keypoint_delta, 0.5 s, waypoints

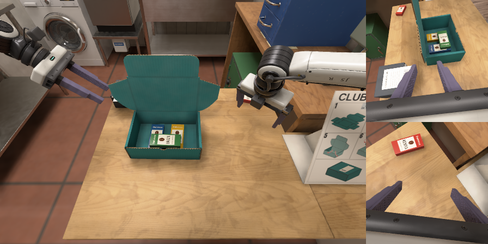R 265 446 392, 25 93 27, 72 1 -69, 128. L -271 374 420, 71 71 -1, -2 0 -100, 52. Base. Head 0 52. Camera 548, 0 78 62, 100 0 0

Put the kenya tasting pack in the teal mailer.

R532504636448495488513494570 L500500500 B500500500
